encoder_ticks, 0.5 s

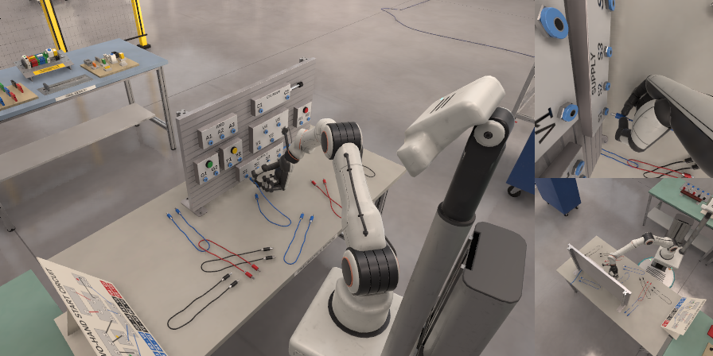R joints 49 52 76 27 67 35, 661 -375 78, 68 68 -29, -9 -31 -95, 0, tips 24 52 154, 27 78 157, 9 64 89, -15 61 79, -31 59 72. Torso joints 531. Base. Camera -31 654 1093, 40 -67 -63, -85 -52 1
2609,2643,2916,2350,2815,2443,0,24,52,154,27,78,157,9,64,89,-15,61,79,-31,59,72,531,0,0,2048

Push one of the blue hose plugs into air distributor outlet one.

2607,2657,2895,2348,2827,2440,1,26,62,150,28,70,152,9,64,89,-15,61,79,-30,59,72,531,0,0,2048
